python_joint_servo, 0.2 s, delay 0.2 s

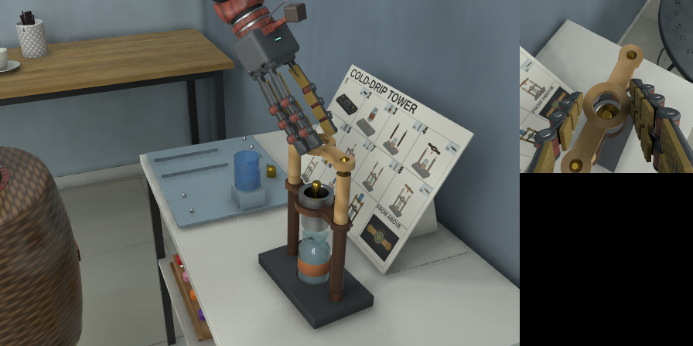R joints 15 4 26 110 -66 30 -73, 551 -274 307, 26 -55 -79, -91 -42 -1, 53. Torso joints 251. Base. Camera 83 -908 664, 44 76 -48, 86 -51 -2
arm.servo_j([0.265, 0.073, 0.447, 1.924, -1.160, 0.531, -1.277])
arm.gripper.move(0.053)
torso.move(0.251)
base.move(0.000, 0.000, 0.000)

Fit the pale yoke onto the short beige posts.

arm.servo_j([0.263, 0.081, 0.476, 1.914, -1.203, 0.522, -1.228])
arm.gripper.move(0.064)
